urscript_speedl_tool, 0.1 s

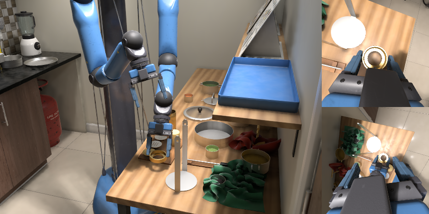R -45 434 1038, 28 91 -32, -96 24 -17, 94. L -26 676 1057, -12 83 -55, -98 -2 19, 70. Base. Camera 740, -1 41 91, 100 2 0

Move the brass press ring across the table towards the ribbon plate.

speedl(in_tool([0.000, 0.000, 0.000, 0.00, 0.00, 0.00]), a=5) # right
rq_move(0) # right
speedl(in_tool([0.106, 0.143, 0.148, -0.17, 0.03, 0.29]), a=5) # left
rq_move(92) # left
set_base([0.000, 0.000, 0.00])
